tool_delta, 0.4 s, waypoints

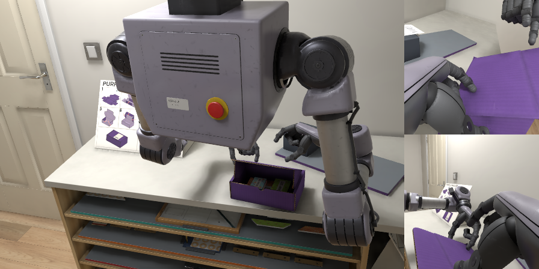R 198 628 1055, -72 68 15, -25 -45 86, 37, tips 15 11 124, 24 82 125, 5 44 74, -11 40 66, -27 38 60. L 88 729 1167, 6 67 -74, -99 -6 -12, 37, tips 15 -11 124, 24 -82 126, 5 -44 74, -11 -40 66, -27 -38 60. Base. Camera 829, -4 47 88, 100 9 0

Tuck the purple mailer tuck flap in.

R538492535483495495499t501501500i500499500m500500500r500500500l500500500 L500500500500500500501t501500500i500500500m500500500r500500500l500500500 B500500500
